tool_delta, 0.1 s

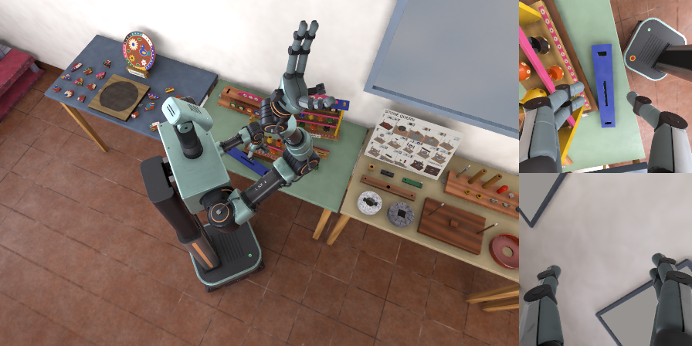R 94 467 446, 32 -93 -20, -23 -28 93, 126, tips 0 -75 146, 12 74 147, -12 74 147. L -54 1612 901, 1 100 0, -70 0 -71, 61, tips 0 40 145, 12 -38 147, -12 -38 146. Base. Camera 2553, -2 90 44, 100 3 0

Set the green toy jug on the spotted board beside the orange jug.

R498501500i500500500m500500500 L499500500500500500501t500500500i500500499m500500500 B508498477
